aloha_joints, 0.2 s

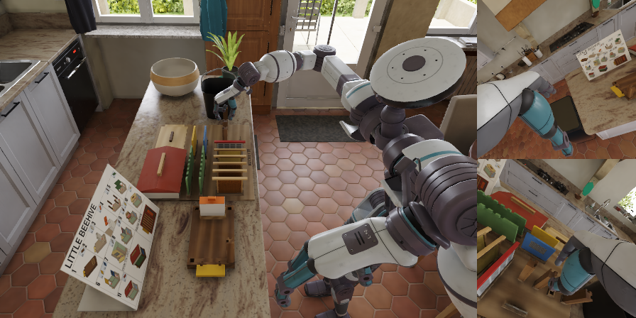R joints 100 93 -81 118 69 -61 38, 586 -526 1122, 0 0 -100, 99 -12 0, 19, tips 21 31 153, 23 86 155, 8 54 93. L joints 118 79 -50 101 88 -105 20, 526 543 1492, 0 0 -100, -100 0 0, 119, tips 21 14 152, 30 -130 154, 6 -130 154. Torso joints 519. Base. Camera 712 767 1986, -12 -74 -66, -99 14 2
[2.067, 1.387, -0.871, 1.769, 1.542, -1.838, 0.349, 1.00, 0.021, 0.014, 0.152, 0.030, -0.130, 0.154, 0.006, -0.130, 0.154, 1.751, 1.618, -1.420, 2.063, 1.213, -1.062, 0.666, 0.16, 0.021, 0.031, 0.153, 0.023, 0.086, 0.155, 0.008, 0.054, 0.093, 0.519, 0.000, 0.000, 0.000]

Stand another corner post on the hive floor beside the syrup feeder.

[2.067, 1.387, -0.871, 1.769, 1.542, -1.838, 0.348, 1.00, 0.021, 0.014, 0.152, 0.030, -0.130, 0.154, 0.006, -0.130, 0.154, 1.720, 1.618, -1.439, 2.063, 1.181, -1.021, 0.685, 0.10, 0.021, 0.037, 0.153, 0.024, 0.079, 0.155, 0.008, 0.054, 0.093, 0.519, 0.000, 0.000, 0.000]
